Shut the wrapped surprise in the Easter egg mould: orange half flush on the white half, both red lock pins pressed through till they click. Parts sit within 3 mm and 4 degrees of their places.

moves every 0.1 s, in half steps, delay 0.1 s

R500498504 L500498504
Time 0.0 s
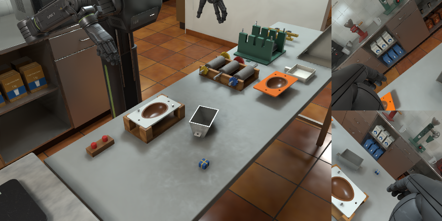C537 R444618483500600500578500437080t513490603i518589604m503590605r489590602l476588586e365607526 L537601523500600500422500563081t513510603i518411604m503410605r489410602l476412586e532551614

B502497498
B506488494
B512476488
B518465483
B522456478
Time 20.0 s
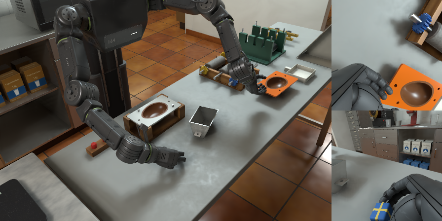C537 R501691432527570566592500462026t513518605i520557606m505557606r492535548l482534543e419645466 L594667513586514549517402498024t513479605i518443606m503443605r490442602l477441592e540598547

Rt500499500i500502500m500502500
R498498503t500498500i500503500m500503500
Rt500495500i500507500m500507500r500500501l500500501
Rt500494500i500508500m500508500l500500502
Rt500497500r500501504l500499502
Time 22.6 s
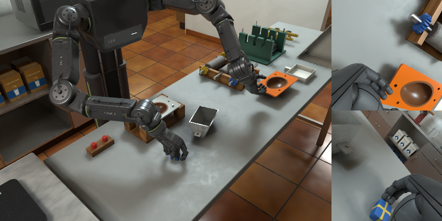C537 R500691433501600503592500462043t512512605i520567606m505568606r492534555l482533550e406645463 L594667513586514549517402498024t513479605i518443606m503443605r490442602l477441592e540598547

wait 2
R501498503500498500500
R503498504500496500500t500503500i500496500m500496500
Rt500505500i500494500m500494500
Rt500505500i500494500m500494500
Rt500505500i500493500m500494500
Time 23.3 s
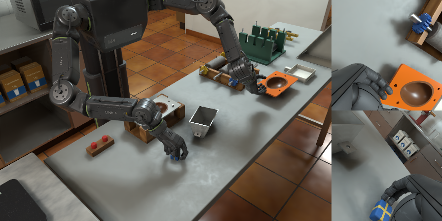C537 R500691433500600501593500463037t512514605i520564606m505564606r492534555l482533550e407645463 L594667513586514549517402498024t513479605i518443605m503443605r490442602l477441592e540598547

Rt500505500i500493500m500494500
Rt500505500i500492500m500494500
Rt500501499i499497499m500498499
Rt501506498i499496498m500497498
Rt501512497i499495498m500496498r500500498l500500498
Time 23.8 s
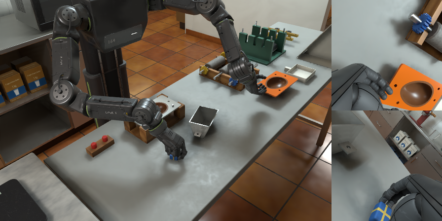C537 R500691433500600501593500464027t512517605i521556606m505557606r492534555l482533550e407645463 L594667513586514549517402498024t513479605i518443605m503443605r490442602l477441592e540598547

Rt501515497i499494498m500495498l501500498
R499496502r500500497l501500498
R499476502i499493498l501500498
R498450503498498499500r500500498l500500498
R496416511498492499500r500500498l500500498
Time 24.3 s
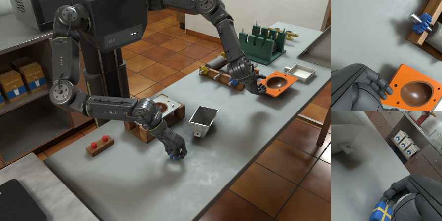C537 R500690433500600501593500463025t512519604i520556605m506557605r492534552l483533547e407645463 L594667513586514549517402498024t513479605i518443606m503443605r490442602l477441592e540598547

R491394525500484500500
R484392541500472500500t502513497r500500498l500500498
R478402559499462502500
R472424569499454502500r499501498l500501498
R471442576502450501500
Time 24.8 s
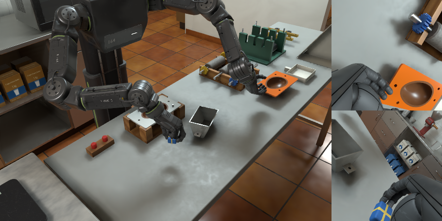C537 R499673438500600500597499475025t512519604i520556605m506557605r492534549l482533545e403639459 L594667513586514550517402498024t513479605i518443606m503443605r490442602l477441592e540598547

R470460577502450501500
R470472577502448501500
R470480577502448501500r500501499l500501499
R470486577502448501500e481490496
R470490577502448501500e486492497
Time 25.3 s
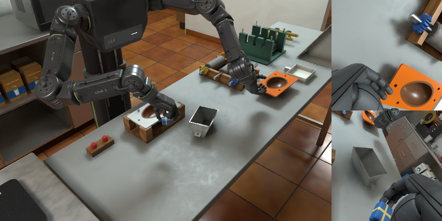C537 R493664452500600499600500508025t513519604i520556605m506557605r491535548l482534543e398636458 L594667513586514549517402498024t513479605i518443606m503443605r490442602l477441592e540598547

R470494577502450501500e485486494
R470500577502450501500e486482492
R472504578502450501500e490486494
R470510577500448500500
R470514577502448501500e497496498
